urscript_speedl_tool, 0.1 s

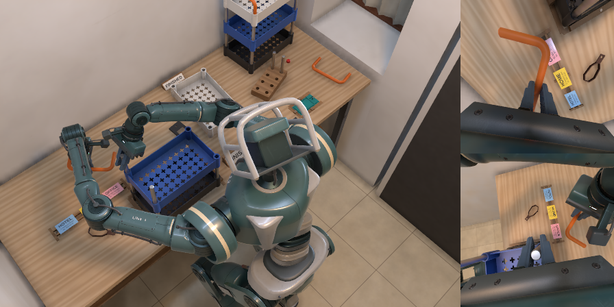R -346 1340 830, -37 87 -33, -68 -1 73, 13. L -488 1465 889, 1 100 0, -1 0 -100, 13. Base. Camera 2317, 1 84 55, 100 -1 0

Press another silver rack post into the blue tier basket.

speedl(in_tool([0.005, 0.001, -0.009, 0.00, 0.00, 0.00]), a=5) # right
rq_move(192) # right
speedl(in_tool([0.000, 0.000, 0.000, 0.00, 0.00, 0.00]), a=5) # left
rq_move(255) # left
set_base([0.000, 0.000, 0.00])
